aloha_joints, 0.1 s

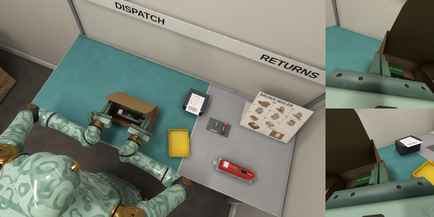R joints 49 31 -88 117 2 -105 128, 496 -98 136, 97 -3 -25, -5 -100 -6, 2. L joints 54 33 -95 119 8 -115 138, 484 119 135, 97 9 -24, 10 -99 6, 2. Torso joints 362. Base. Camera 157 -275 1235, 36 11 -93, 41 -91 5
[0.944, 0.571, -1.657, 2.075, 0.141, -2.001, 2.411, 0.02, 0.858, 0.537, -1.530, 2.034, 0.036, -1.837, 2.231, 0.02, 0.362, 0.000, 0.000, 0.000]

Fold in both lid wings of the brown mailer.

[0.890, 0.540, -1.744, 1.965, -0.083, -2.029, 2.533, 0.00, 0.814, 0.513, -1.627, 1.918, -0.200, -1.850, 2.374, 0.00, 0.361, 0.000, 0.000, 0.000]
